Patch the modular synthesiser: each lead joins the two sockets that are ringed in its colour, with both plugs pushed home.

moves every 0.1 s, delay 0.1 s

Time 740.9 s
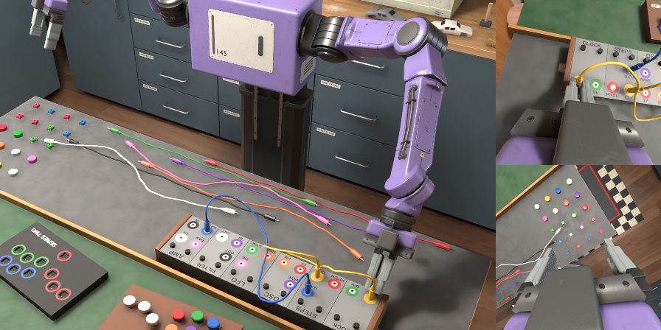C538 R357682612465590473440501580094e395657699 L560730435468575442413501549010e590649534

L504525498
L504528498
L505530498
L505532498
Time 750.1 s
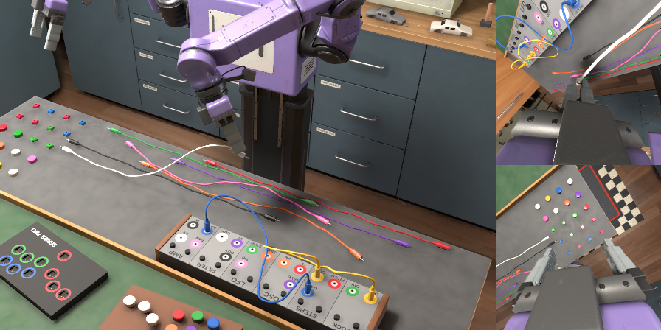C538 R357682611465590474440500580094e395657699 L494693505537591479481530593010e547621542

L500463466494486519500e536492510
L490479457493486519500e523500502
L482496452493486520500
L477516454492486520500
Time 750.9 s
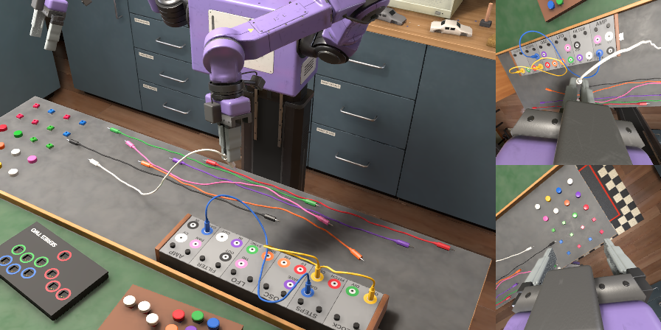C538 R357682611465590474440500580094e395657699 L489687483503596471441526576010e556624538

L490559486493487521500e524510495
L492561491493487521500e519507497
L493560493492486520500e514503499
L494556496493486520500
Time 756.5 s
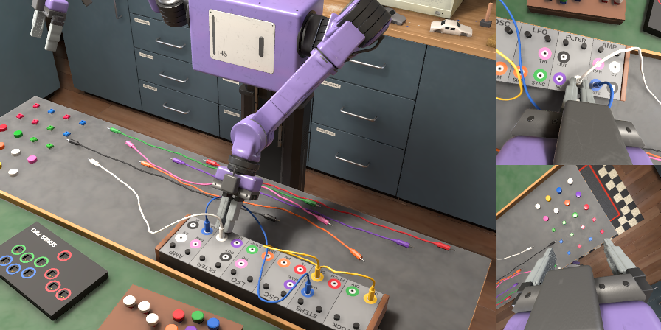C538 R358683611465590474440500580094e395657699 L484730478471580447413500549010e556633531

hold
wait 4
L498501498500500500510
hold
hold
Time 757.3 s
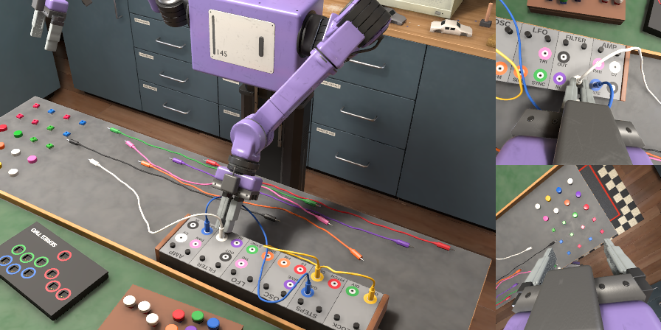C538 R358683611465590474440500580094e395657699 L484730478471580447413501548015e556633531

hold
L500499499502499501500
L502492504507496502500
L503482511513492503500
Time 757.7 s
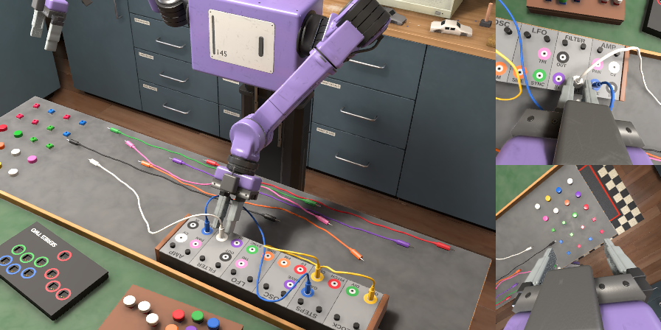C538 R358683611465590474440500580094e395657699 L484729478471580447412500548020e556633531

L502471521518489504500e526478520
L500463531521487505500e531479521
L493461539522486505500e528481520
L486463543522486504500
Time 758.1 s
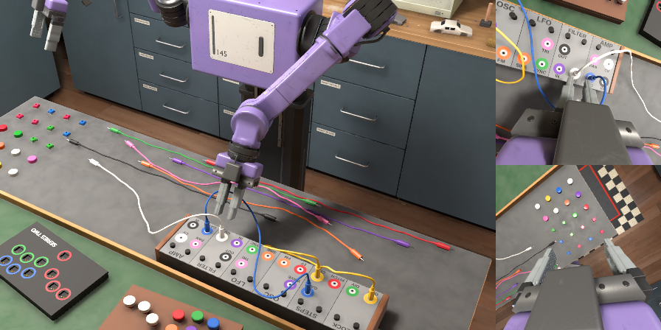C538 R358683611465590474440500580094e395657699 L485722483472586457408489538020e561629534

L476469544522487504500
L468474544522487504500
L461480543523486504500e490490508
L456485541523486504500
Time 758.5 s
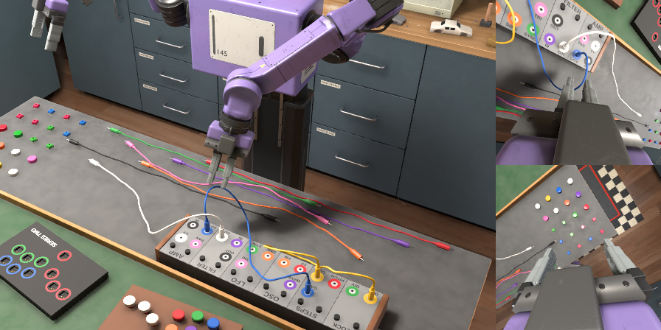C538 R358683611465590474440500580094e395657699 L479710498473593474405478520020e562625537

L453491539522486504500
L451495537522486505500
L449498535522486505500e475501499
L448500533522486505500e475505497
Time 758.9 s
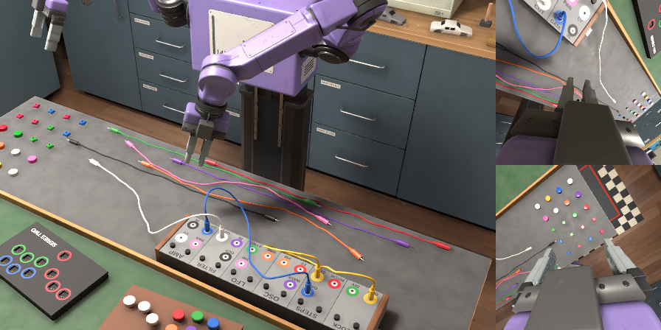C538 R358683611465590474440500580094e395657699 L465706511471595493404471498020e553625537

L447503531522487505500
L447505530521487505500
L447507529521486505500
L447508529521486505500
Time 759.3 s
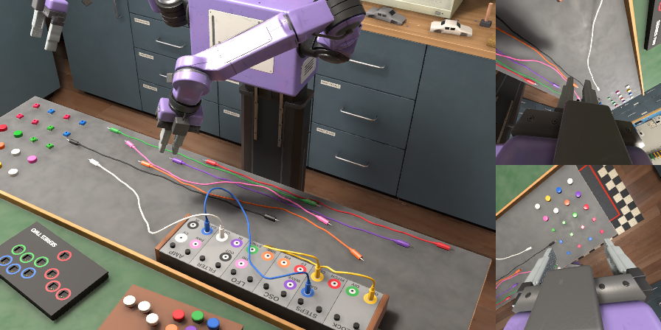C538 R358683611465590474440500580094e395657699 L449706522466593511408469477020e542630534

L447510528522486505500e474515497
L447513528522486505500e475518496
L448516527522486505500e476521496
L449519526521486505500e476523497
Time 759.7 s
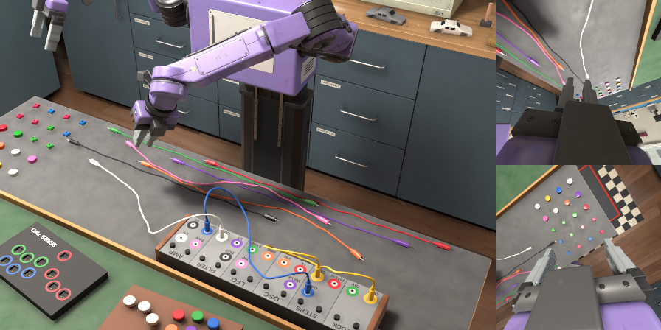C538 R358683611465590474440500580094e395657699 L432709531459587527414473456020e531637532

L451523525521486505500
L452527524521485505500
L455534521521485505500
L460539518521485505500
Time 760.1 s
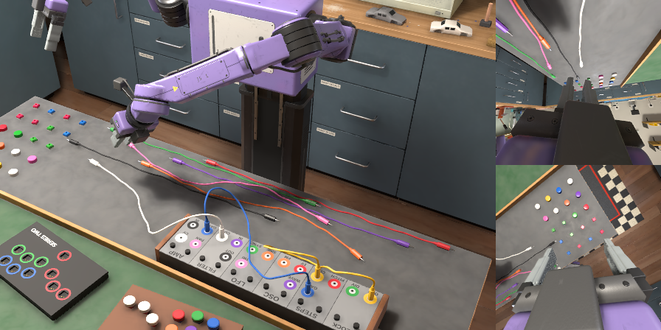C538 R358683611465590474440500580094e395657699 L417715540449577539424481438020e521648531

L468542514521486505500
L476541510520486505500
L484536505515489504500
L490530501510493503500
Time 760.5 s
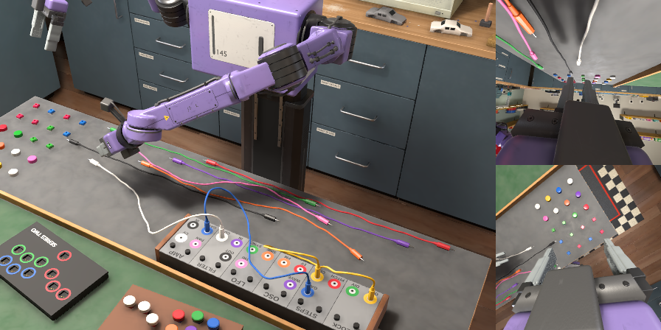C538 R357683611465590474440500580094e395657699 L406726546439564547435494424020e515663530

L494519500
hold
hold
L498503498
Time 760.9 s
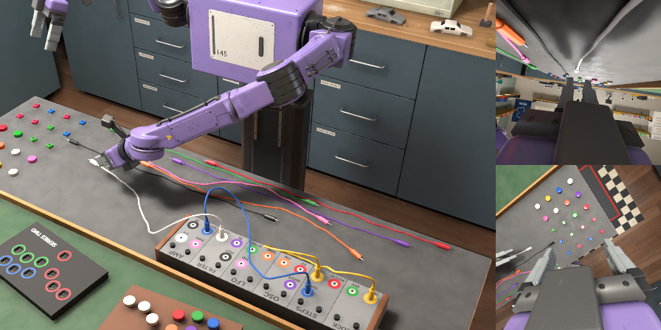C538 R358683611465590474440500580094e395657699 L404733547434558549440500420020e514671529

hold
hold
L492505505
L481510516501502500500
L474515522
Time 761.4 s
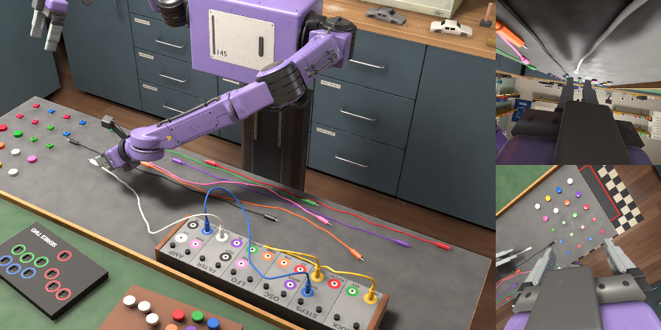C538 R358683611465590474440500580094e395657699 L403734547434558549440499420020e514671529

L473518520
L480519513
L487518506
L493514501
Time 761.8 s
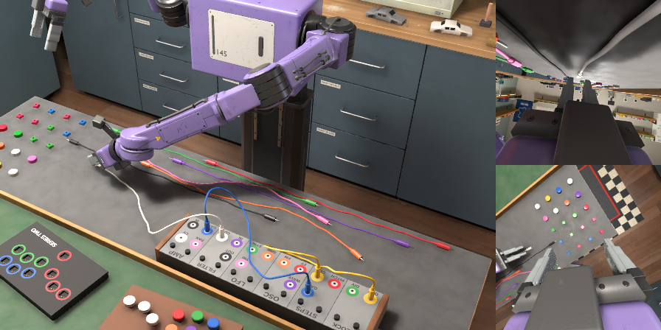C538 R357683611465590474440500580094e395657699 L396739554435557550439500421020e506676535

L496509499500500500500
L497505498
L498503499500500500480
hold
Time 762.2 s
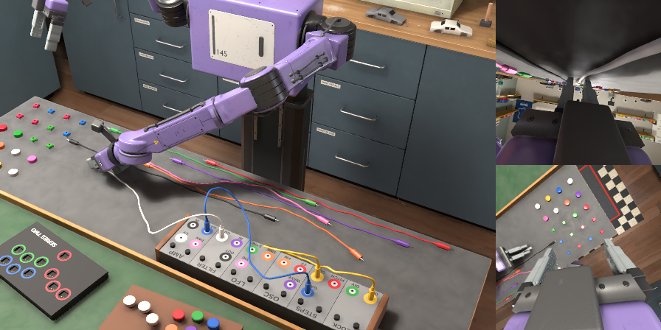C538 R358683611465590474440500580094e395657699 L395741555435557550439500421020e505678536

hold
L497503498
hold
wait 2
L498494498494504499500
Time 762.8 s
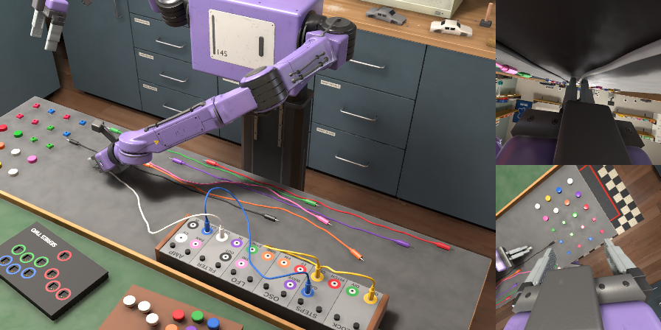C538 R358683611465590474440500580094e395657699 L395741555435557550439500421010e505678536

L499483498488508497500
L503467496483512496500e501448502
L509457493481513496500e505439502
L518451487480513496500e514435499
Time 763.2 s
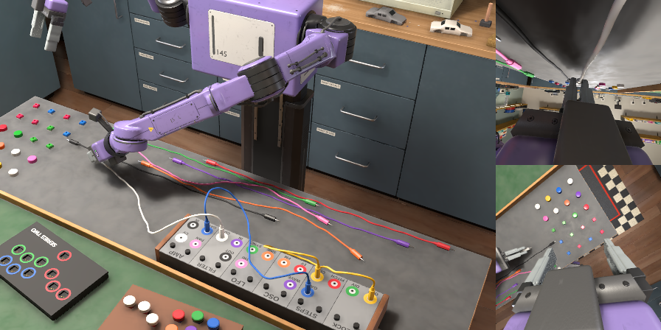C538 R357683611465590474440500580094e395657699 L396735555441565548432492427010e504672537

L525450481480513496500
L532453476481513496500
L537457473481514496500
L542463470481514496500
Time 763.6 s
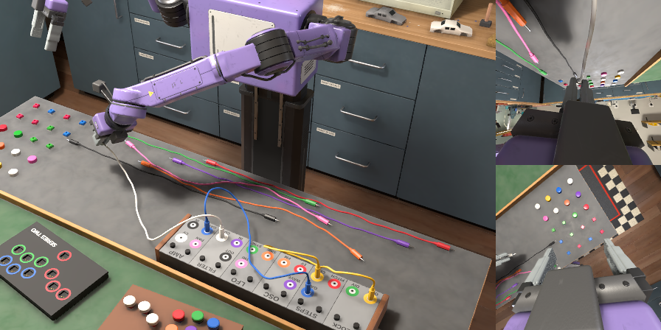C538 R358683611465590474440500580094e395657699 L404719550450577539422480440010e508655537

L545467467481513495500
L548472465481513495500
L549475464481513495500
L550479463480513496500e544460504
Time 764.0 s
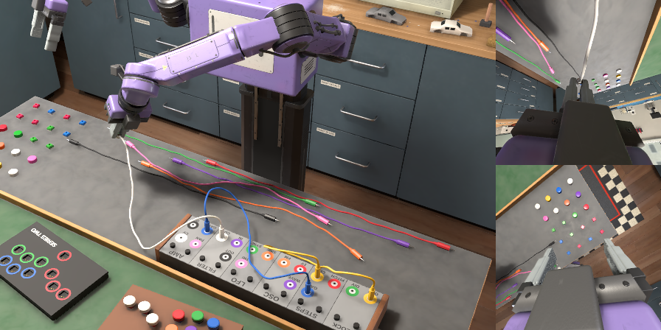C538 R358683611465590474440500580094e395657699 L419708540458586529414473457010e517641536

L550480462480513496500
L550482460480513496500
L549482458481514495500
L547484455481514495500
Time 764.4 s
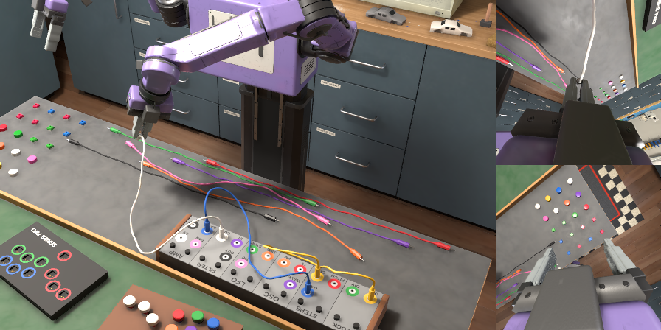C538 R358683611465590474440500580094e395657699 L435701528465593514408469476010e530631537

L544485452481513495500e541479507
L541487449481513495500e539483505
L538489445481513496500e536487504
L532492441480513496500e529491503
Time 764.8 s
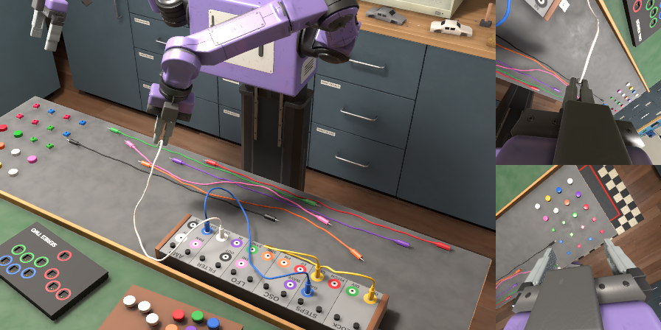C538 R358683611465590474440500580094e395657699 L450696514471596499404471497010e540627537

L525496438480513496500e523495501
L518504436480513496500e516500498
L513513436480512496500e511503496
L509529442480512496500e507505495
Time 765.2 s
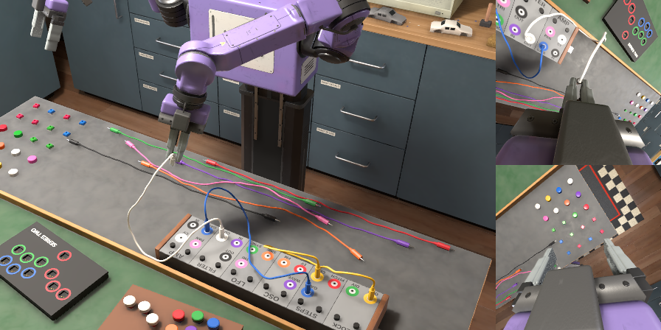C538 R358683611465590474440500580094e395657699 L458695495473595482404476517010e546627535

L507542451480513496500e504506495
L505553463480513496500e501504497
L503558474480513496500e497501500
L501556484480513497500
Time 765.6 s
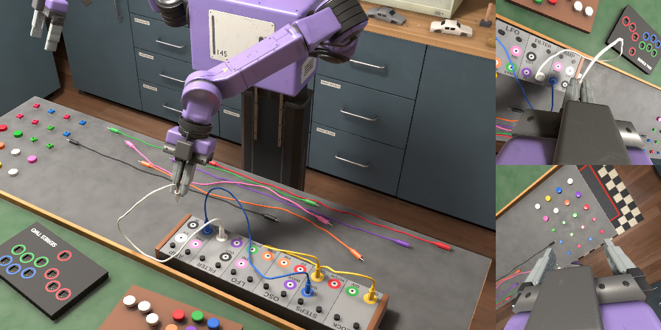C538 R358683611465590474440500580094e395657699 L461707480474590465407487534010e545632532

L500549490481513497500
L499537495486510498500
L499527498491507498500
L498516499
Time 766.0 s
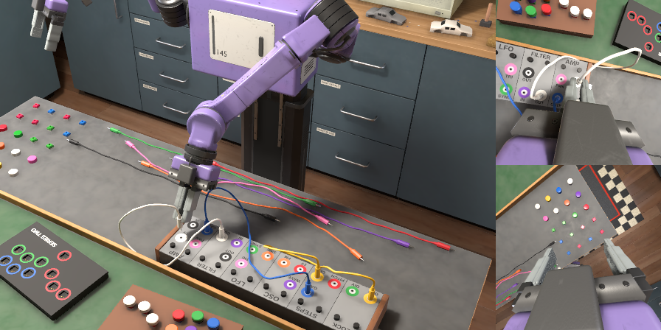C538 R358683611465590474440500580094e395657699 L462722477472583452412498547010e539634532

hold
L499504498
hold
hold
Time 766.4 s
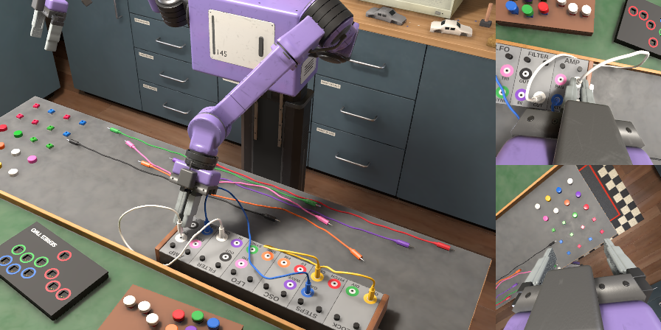C538 R358683611465590474440500580094e395657699 L462725477472582450413500549010e537634532

hold
L498502498
L498503498
L498505498499500500500
L498506498
L498507498
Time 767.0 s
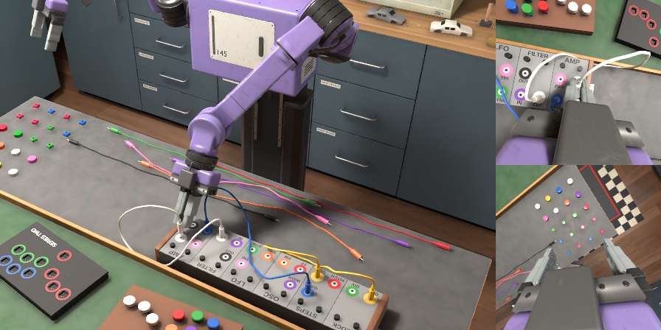C538 R358683611465590474440500580094e395657699 L462725477472582450413500549010e537634532

L498508498
L499508497
L499509498
L499509498e505493503
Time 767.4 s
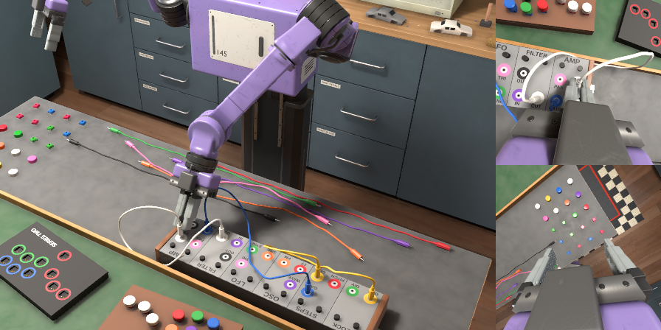C538 R358683611465590474440500580094e395657699 L462727477472581449413500549010e535634532

L499510498
L499510498
L499511499
L500513499
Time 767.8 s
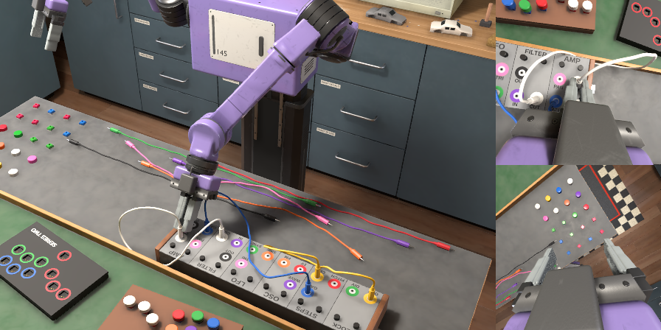C538 R358683611465590474440500580094e395657699 L462729477471581449413500549010e535635532

L500515499
L500513499
L500516499
L500518500
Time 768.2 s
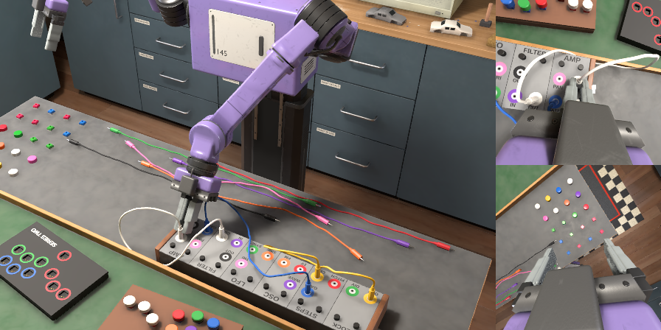C538 R358683611465590474440500580094e395657699 L462730477471580448413500549010e534635532

L501520500
L501523500
L501525500
L501528500
